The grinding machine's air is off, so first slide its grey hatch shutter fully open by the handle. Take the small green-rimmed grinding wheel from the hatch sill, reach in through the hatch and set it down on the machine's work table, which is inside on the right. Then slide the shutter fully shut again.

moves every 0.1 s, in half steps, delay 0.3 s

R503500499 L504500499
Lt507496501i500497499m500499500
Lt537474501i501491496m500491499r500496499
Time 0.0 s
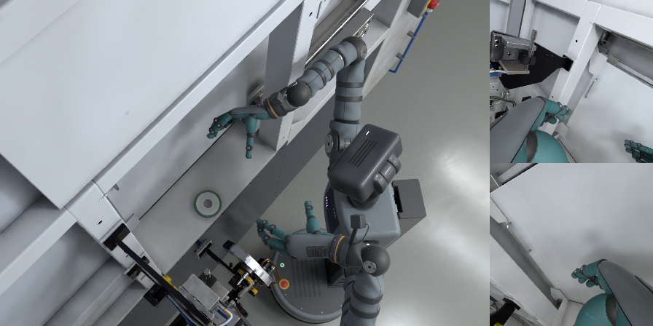C569 R498815382459554427415507552096t515488623i521606624m504606625r487607622l472604602e584807451 L529782324464550579592503540096t515512623i521394624m504394625r487393622l472396602e568810253

R504498501 Lt558443487i503475486m500478495r499487495l497496497
Lt551417467i505469479m500461482r497472485l494491493
Lt512410453i505470475m500464479r495469480l490484486
Lt487436463m500480487l491484485
R503500499 Li501494493m501491492r498488489l493487486
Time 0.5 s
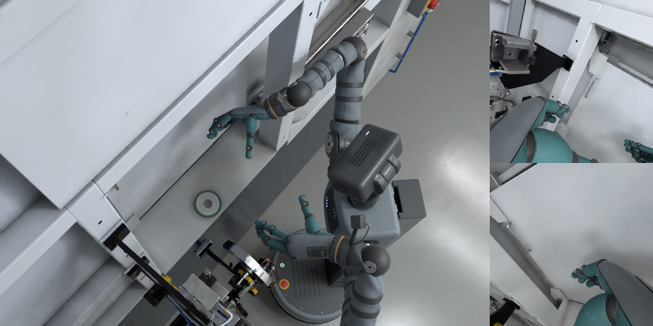C569 R498815382459555427415507552096t515488623i521606624m504606625r487607622l472604602e584807451 L529782324464550579592503540090t550490624i522386621m504384624r487389620l471395602e569810253

Lt487489495i500497496m501496496l497494493
L502500501t493496498l498496495
L480510514504502501500m500498498l499498497
L448528535512508502500t498499499
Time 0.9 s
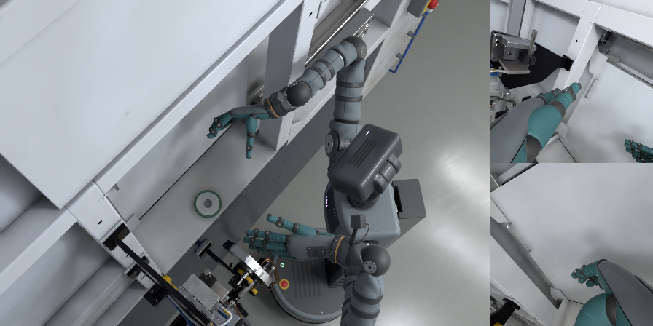C569 R498815382459554427415507552096t515488623i521606624m504606625r487607622l472604602e584807451 L529782324464550579592503540032t564401577i526359600m504350606r483358600l462381590e569810253

L426540549516510503500t497498499l499498497
L419542550518510504500t498499499
L420540549518512504500t499499500
L421540545520512505500
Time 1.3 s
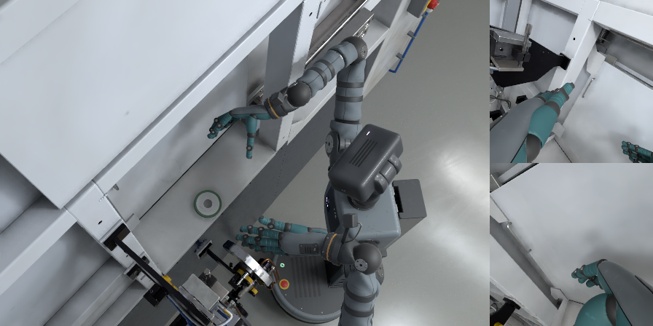C569 R498815382459554427415507552096t515488623i521606624m504606625r487607622l472604602e584807451 L524785328466547582593503537030t558398575i526359601m505346602r483355598l461379588e566812253

L420540542520512505500
L416538541521514505500t499500500e456536510
L411536537524514504500e455538514
L409536532524514504500e451542519
